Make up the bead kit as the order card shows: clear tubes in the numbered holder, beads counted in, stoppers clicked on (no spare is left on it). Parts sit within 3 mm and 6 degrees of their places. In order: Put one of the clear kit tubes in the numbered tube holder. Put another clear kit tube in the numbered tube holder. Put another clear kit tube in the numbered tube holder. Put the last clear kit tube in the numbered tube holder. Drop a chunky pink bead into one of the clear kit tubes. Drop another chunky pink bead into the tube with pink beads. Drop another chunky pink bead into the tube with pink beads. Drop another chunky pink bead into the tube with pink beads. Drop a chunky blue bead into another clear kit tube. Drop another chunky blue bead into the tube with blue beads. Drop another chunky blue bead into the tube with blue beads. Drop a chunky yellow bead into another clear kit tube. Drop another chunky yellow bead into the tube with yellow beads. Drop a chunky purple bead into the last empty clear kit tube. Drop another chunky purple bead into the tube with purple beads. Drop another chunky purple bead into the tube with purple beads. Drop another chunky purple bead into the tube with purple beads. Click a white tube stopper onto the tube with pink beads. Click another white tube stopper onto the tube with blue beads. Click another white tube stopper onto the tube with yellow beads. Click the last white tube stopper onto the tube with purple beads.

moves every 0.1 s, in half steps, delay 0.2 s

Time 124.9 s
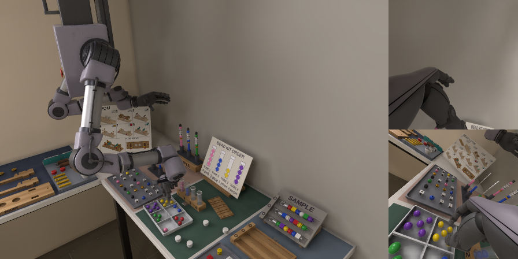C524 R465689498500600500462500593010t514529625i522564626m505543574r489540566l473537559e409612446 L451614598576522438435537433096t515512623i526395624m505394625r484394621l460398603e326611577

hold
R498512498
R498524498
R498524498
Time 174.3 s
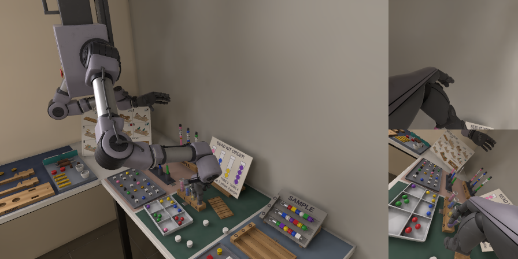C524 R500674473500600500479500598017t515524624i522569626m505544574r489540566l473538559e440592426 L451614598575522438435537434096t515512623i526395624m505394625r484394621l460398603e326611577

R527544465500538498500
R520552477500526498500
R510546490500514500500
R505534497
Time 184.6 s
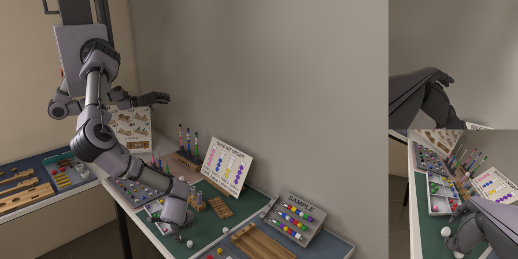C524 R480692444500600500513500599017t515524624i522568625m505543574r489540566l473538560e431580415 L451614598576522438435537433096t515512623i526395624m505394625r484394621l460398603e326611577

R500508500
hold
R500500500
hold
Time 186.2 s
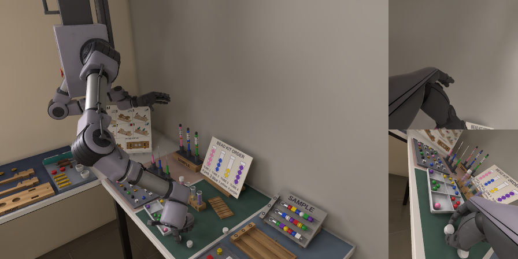C524 R480695444500600500514500599008t515531625i522564626m505543574r489540566l473538560e429584417 L451614598576522438435537433096t515512623i526395624m505394625r484394621l460398603e326611577

R500486500t505534484i498468483m500500497l500500497
R500460500t506534484i497467483m500500497r500500497
R503438514t509533484i497467482m500500497r500500497l500500498
R507424543500498500500m500500497l500500498
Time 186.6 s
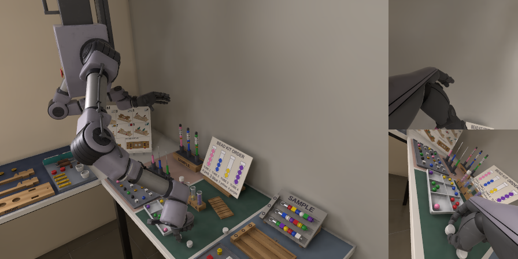C524 R480693444500600500514500599004t511534623i522562625m505543571r489540563l473538557e430582417 L451614598576522438435537433096t515512623i526395624m505394625r484394621l460398603e326611577

R507434580500498502500t512532484m500500497r500500497l500500498
R508450613500496502500
R508464629502496502500m500500497r500501497l500501498
R511468633502498500500
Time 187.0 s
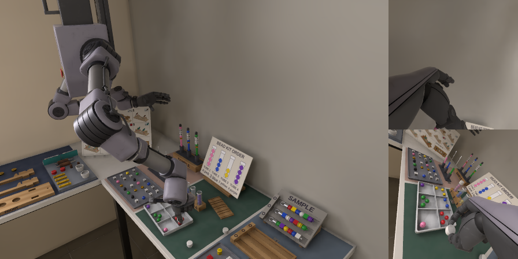C524 R482678456500600499512501599003t510534623i522561625m505543567r489540559l473538555e438565410 L452614598576522438435537433096t515512623i526395624m505394625r484394621l460398603e326611577

R517472632
R521480633500498498500t512533484m500501498r500501499l500501498
R519490623t511526489i498473487m500501498r500501499
R519504604t510519494i498480492m500501498r500501498l500501498
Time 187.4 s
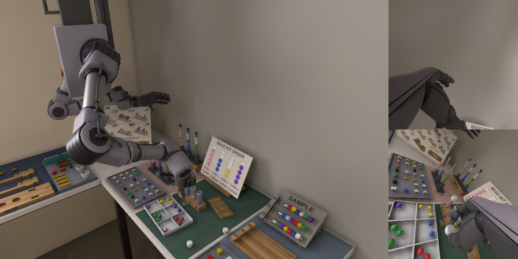C524 R484672484500600500510500599004t511534623i522561625m505543565r488541557l473539553e427582416 L451614598576522438435537433096t515512623i526395624m505394625r484394621l460398603e326611577

R514510573t509514496i498485495m500501498r500501499
R510510547m500501499r500501499l500501499
R506506527t504516495
Rt502517494i498483493
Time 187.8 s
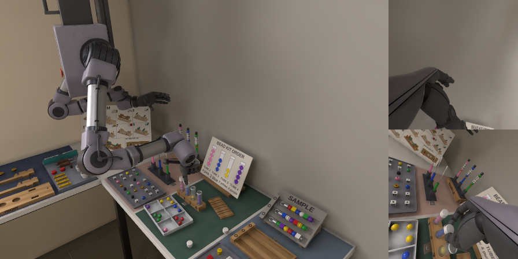C524 R487672504500600500510500600007t517532624i522562625m505545562r488543555l472540551e418608440 L451614598576522438435537433096t515512623i526395624m505394625r484394621l460398603e326611577

hold
Rt502518494i499482493
Rt502519493
R500502500t502520493i498481492
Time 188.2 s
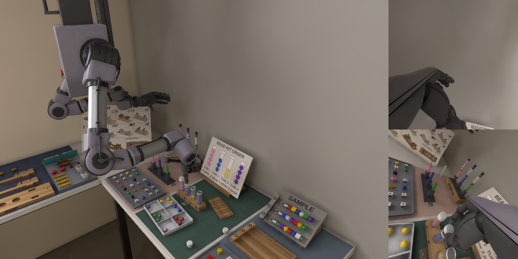C524 R488673506500600500510500600007t517532624i522562625m505545562r488543555l472540550e418612446 L451614598576522438435537433096t515512623i526395624m505394625r484394621l460398603e326611577

R503504497t503521493i498480492m500500501r500500501
R503508497t503522492i498479491
R502508498t504522492
R500510500t504523491i498478490
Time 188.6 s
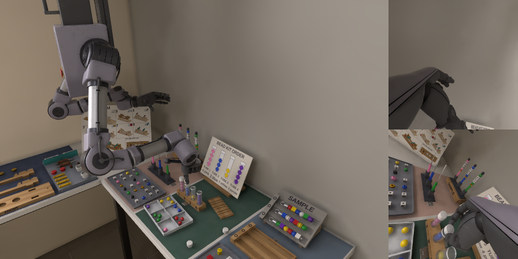C524 R488674506500600500510500600007t516532624i522562625m505545562r488543555l472540550e418612446 L451614598576522438435537433096t515512623i526395624m505394625r484394621l460398603e326611577

R500512500i498477490
R500512500t505524491
R498510498t505525490i498476489
R495514497t506530487i498471485
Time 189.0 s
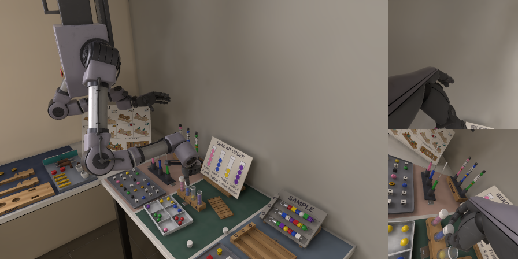C524 R488676506500600500510500600006t515532624i522562625m505545563r488543556l472540550e418613447 L451614598576522438435537433096t515512623i526395624m505394625r484394621l460398603e326611577

R493518497t506533485i497468483
R493522495t507534484i498467482
R493526495t505534484i497468483
R498500500500500500500
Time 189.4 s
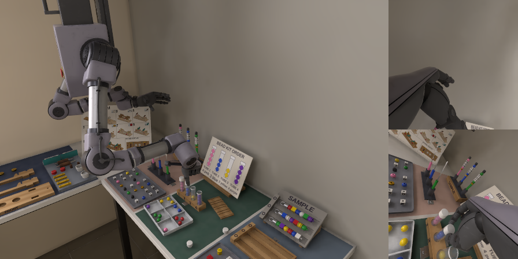C524 R488676506501600500510500600006t514533624i522561625m505545563r488543556l472540550e417613447 L452614598576522438435537433096t515512623i526395624m505394625r484394621l460398603e326611577

R498500500
hold
hold
hold
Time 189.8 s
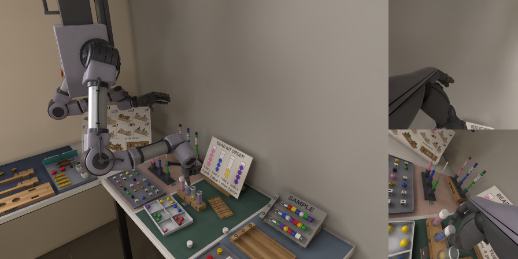C524 R488676506501600501510499600005t510534623i522561624m505545563r488543556l472540550e417613447 L451614598576522438435537433096t515512623i526395624m505394625r484394621l460398603e326611577

hold
Rt511533484
R500500500
hold
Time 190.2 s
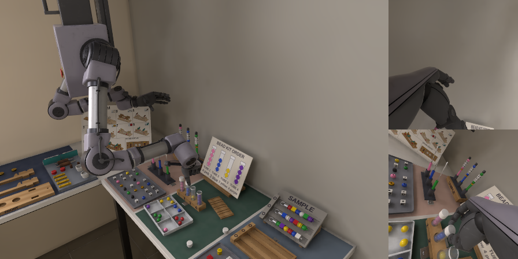C524 R488676506501600501510499600005t509534623i522561624m505545563r488543556l472540550e417613447 L451614598576522438435537433096t515512623i526395624m505394625r484394621l460398603e326611577

hold
hold
R500500500
Rt512533484
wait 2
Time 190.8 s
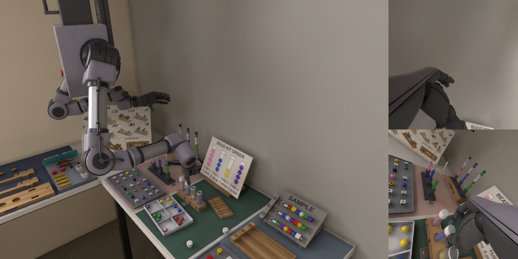C524 R488676506500600501510499600005t510534623i522561625m505545563r488543556l472540550e417613447 L451614598576522438435537433096t515512623i526395624m505394625r484394621l460398603e326611577

Rt509528488i498473487
Rt503511497i499489496
Rt499500500i500501500
Rt500499500
hold
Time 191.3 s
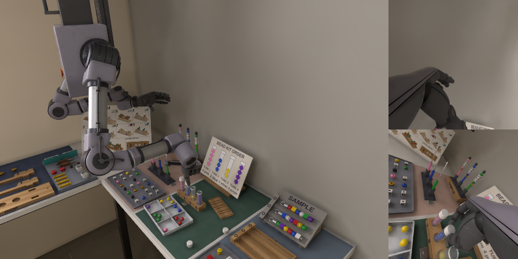C524 R488676506501600501510499600006t511533624i522562625m505545563r488543556l472540550e417613447 L451614598576522438435537433096t515512623i526395624m505394625r484394621l460398603e326611577

Rt500500499i500500499
Rt500498500i500502500
Rt502493500i501506500m500499503r500499502l500499502
Rt504492501i501508501m500499506r500498506l500499504
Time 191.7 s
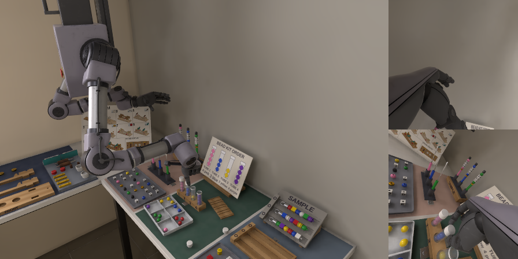C524 R488676506501600501510499600009t510531623i522563625m505545563r488543556l472540550e417613447 L451614598576522438435537433096t515512623i526395624m505394625r484394621l460398603e326611577

Rt504495501i501505501r500497507l500499505
R500498500i500501501m500500506r500498507l500499505
R498484492i500498500m500500505l500499504
R497470478498500502500m500499505r500500503l500499504
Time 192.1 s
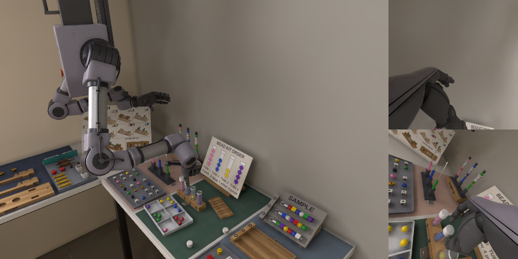C524 R488676506501600501510499600019t514524624i523571626m505544568r489540562l473539555e417613447 L451614598576522438435537433096t515512623i526395624m505394625r484394621l460398603e326611577

R494478446
R494500417500500500500
R515514402
R546518402
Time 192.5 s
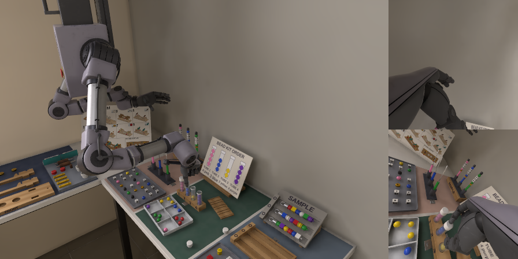C524 R487672498500600500510500600017t514524624i522569625m505543574r489540566l473538559e420607437 L451614598575522438435537434096t515512623i526395624m505394625r484394621l460398603e326611577

R572518408500502500500
R582518417500504500500
R583520420
R583520420500502500500
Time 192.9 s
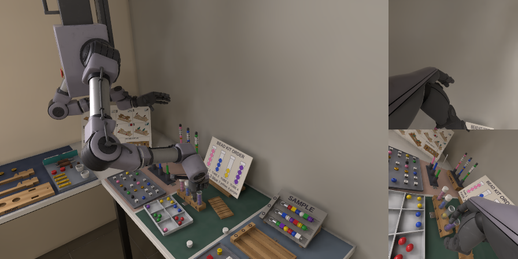C524 R499676478500600500510500599017t514524624i522569625m505543574r489540566l473538559e432592423 L452614598576522438435537433096t515512623i526395624m505394625r484394621l460398603e326611577

R587520420
R583522422498502500500
R568532436498504500500
R545542455
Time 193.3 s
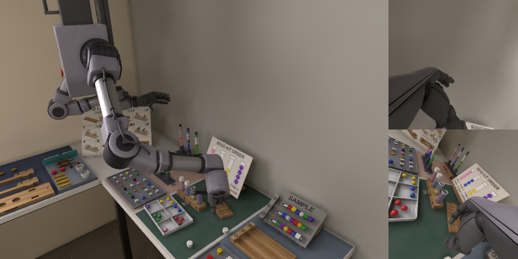C524 R517680461500600501512499599017t514524624i522569625m505543574r489540566l473538559e445593428 L451614598576522438435537433096t515512623i526395624m505394625r484394621l460398603e326611577

R522542477
R507534492
R500520498
hold
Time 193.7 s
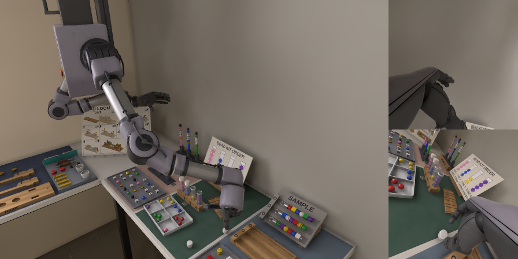C524 R526688453500600501514499599017t514524624i522569625m505543574r489540566l473538559e458598441 L451614598576522438435537433096t515512623i526395624m505394625r484394621l460398603e326611577

R500502498
hold
hold
R500508500
R500516500
